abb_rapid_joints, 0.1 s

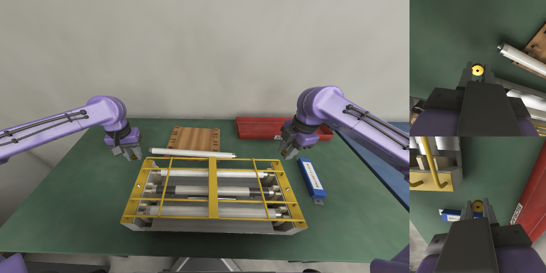R joints 100 70 97 114 -32 -130 -8, 442 -295 85, -1 0 -100, 98 20 -1, 26. L joints 129 63 58 114 -39 -106 89, 451 270 54, -1 0 -100, 16 -99 0, 26. Torso joints 625. Base. Head 0 46. Camera 132 0 489, 70 0 -72, 0 -100 0
T_ROB_R: MoveAbsJ [100.1,69.7,96.6,114.1,-32.5,-130.2,-8.5], vmax, fine, tool0;
T_ROB_R: g_MoveTo 25.7;
T_ROB_L: MoveAbsJ [129.2,62.5,58.1,114.2,-39.2,-105.5,89.0], vmax, fine, tool0;
T_ROB_L: g_MoveTo 25.6;
Set_torso [625.4];
Set_base [0.0,0.0,0.0];
Set_head [-0.1,45.8];

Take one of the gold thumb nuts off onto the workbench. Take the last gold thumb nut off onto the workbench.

T_ROB_R: MoveAbsJ [91.8,69.9,97.3,112.9,-44.2,-121.4,-12.5], vmax, fine, tool0;
T_ROB_R: g_MoveTo 0.0;
T_ROB_L: MoveAbsJ [124.5,62.9,57.3,114.2,-46.0,-99.9,84.2], vmax, fine, tool0;
T_ROB_L: g_MoveTo 0.0;
Set_head [-0.2,45.8];
